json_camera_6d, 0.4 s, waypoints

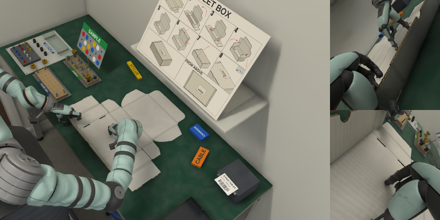R -204 123 1459, -7 63 77, -56 -66 49, 53, tips 11 -7 104, 12 81 106, 5 37 56. L -384 49 1478, 25 61 75, -97 21 14, 29, tips 12 -11 91, 13 -68 91, 5 -36 62. Base. Camera 1216, 6 -65 -76
{"right": {"position": [-0.204, 0.123, 1.459], "rotation": [-0.823, 0.397, -0.406, -0.563, -0.664, 0.493], "gripper": 0.053, "thumb": [0.011, -0.007, 0.104], "index": [0.012, 0.081, 0.106], "middle": [0.005, 0.037, 0.056]}, "left": {"position": [-0.384, 0.049, 1.478], "rotation": [0.071, 0.760, -0.646, -0.966, 0.213, 0.145], "gripper": 0.029, "thumb": [0.012, -0.011, 0.091], "index": [0.013, -0.068, 0.091], "middle": [0.005, -0.036, 0.062]}, "base": [0.000, 0.000, 0.000]}

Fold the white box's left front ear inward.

{"right": {"position": [-0.205, 0.132, 1.468], "rotation": [-0.824, 0.395, -0.407, -0.563, -0.654, 0.505], "gripper": 0.051, "thumb": [0.013, -0.005, 0.105], "index": [0.012, 0.083, 0.106], "middle": [0.005, 0.037, 0.059]}, "left": {"position": [-0.383, 0.049, 1.482], "rotation": [0.071, 0.759, -0.648, -0.966, 0.213, 0.143], "gripper": 0.028, "thumb": [0.013, -0.011, 0.091], "index": [0.013, -0.068, 0.091], "middle": [0.005, -0.036, 0.062]}, "base": [0.000, 0.000, 0.000]}
